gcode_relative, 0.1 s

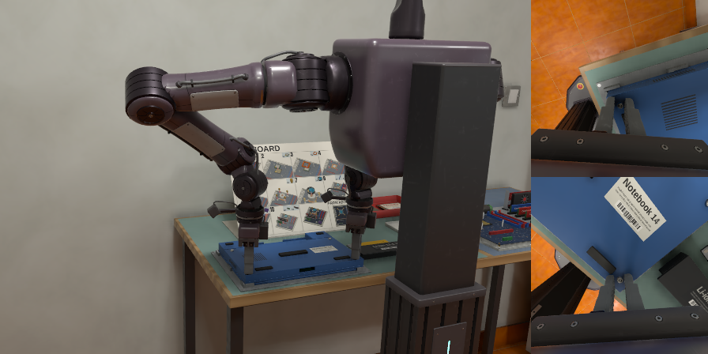R 231 -24 44, 0 0 -100, 78 -63 0, 14. L 232 275 44, 0 0 -100, 93 -38 0, 14. Base. Camera -911 690 570, 90 -36 -24, -36 -93 2

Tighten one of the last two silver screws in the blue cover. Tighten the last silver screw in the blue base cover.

T1 G91 G1 X0.6 Y-0.3 Z0.3 A0.0 B0.1 C11.1 S22.1
T2 G91 G1 X0.1 Y0.0 Z-0.4 A0.0 B0.0 C11.3 S22.6
